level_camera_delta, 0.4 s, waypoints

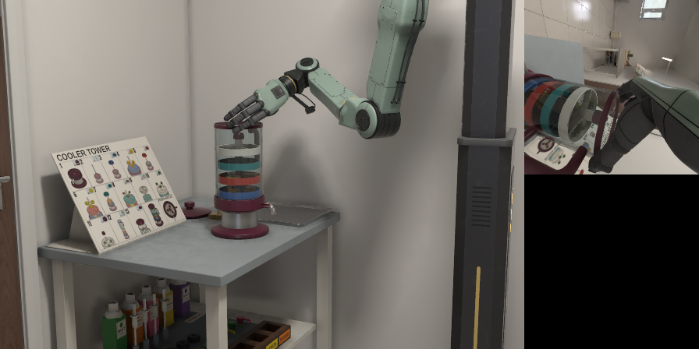R -63 226 2124, -80 57 18, -22 0 -98, 115, tips 21 -21 143, 27 132 146, 5 132 148, -16 125 146. Camera 548, 0 17 98, 100 1 0

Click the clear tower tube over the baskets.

R503499500500500500500t496516503i498479506m501486502
